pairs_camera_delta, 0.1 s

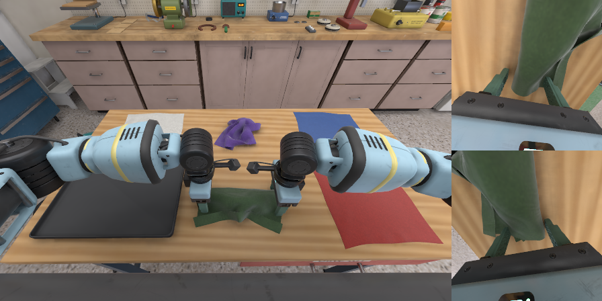R 151 144 518, 1 66 75, 1 -75 66, 72. L -61 137 524, 0 66 75, -1 75 -66, 72. Base. Head 0 49. Camera 1360, 0 -66 -75

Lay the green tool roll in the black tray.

R: position x=+0 y=+0 z=+0 grip=-12 | L: position x=+0 y=+0 z=+0 rotation rx=+0.1 ry=+0.0 rz=+0.0 grip=-10 | base forward=+0 left=+0 turn_left=+0.0
